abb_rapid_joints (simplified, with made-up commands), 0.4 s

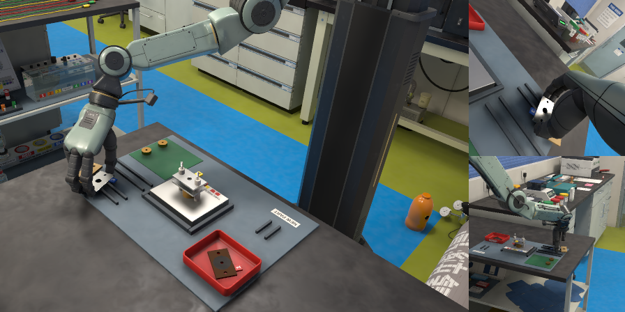R joints 24 31 45 33 -55 -61, 702 -167 25, 0 0 -100, 92 39 0, 63, tips 19 14 149, 31 96 150, 8 97 150, -13 49 74. Torso joints 762. Base. Camera 1066 585 641, -61 -57 -56, -71 70 8
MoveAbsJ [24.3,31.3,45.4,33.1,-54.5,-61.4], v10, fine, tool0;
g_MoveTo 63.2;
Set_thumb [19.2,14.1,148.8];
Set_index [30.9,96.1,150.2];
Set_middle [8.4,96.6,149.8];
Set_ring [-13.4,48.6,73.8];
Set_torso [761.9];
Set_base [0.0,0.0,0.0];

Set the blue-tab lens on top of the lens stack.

MoveAbsJ [24.2,29.1,54.4,31.3,-60.8,-58.6], v100, fine, tool0;
g_MoveTo 48.2;
Set_thumb [20.2,26.3,147.8];
Set_index [30.5,88.4,149.9];
Set_middle [8.2,89.9,148.8];
Set_ring [-13.4,49.9,69.0];
